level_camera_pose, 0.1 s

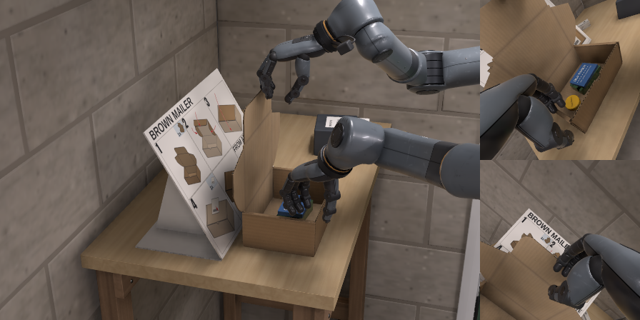R 70 473 1341, -23 97 7, -95 -24 22, 24, tips 17 27 123, 25 66 124, 6 69 124, -15 69 121. L 132 661 1194, 2 100 6, 67 3 -74, 41, tips 17 -18 124, 26 -76 125, 6 -76 125, -15 -77 121. Base. Camera 773, -1 42 91, 100 2 0
R518618585477597507405476522024t500500500i500500500m500500500r500500500 L533665549502600506567503426041t500500500i500500500m500500500r500500500 B500500500

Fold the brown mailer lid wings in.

R511616591475597509406474521025t499498500i500502500m500500501 L533665549502600506568503426041
